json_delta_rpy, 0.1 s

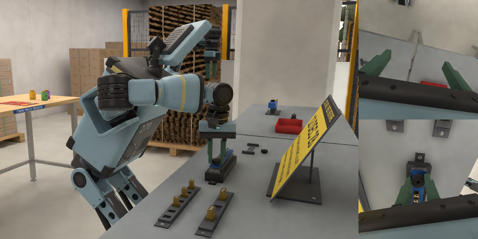R 497 -332 69, 0 -1 -100, -95 -32 0, 26. L 303 308 289, 0 0 -100, 0 100 0, 110. Base. Camera 728 -1296 393, -34 92 -20, 94 35 1

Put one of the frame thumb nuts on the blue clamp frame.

{"right": {"position": {"x": 0.8, "y": -0.1, "z": -0.1}, "rotation": {"roll": 0.0, "pitch": 0.1, "yaw": -10.9}, "grip": 0.14}}
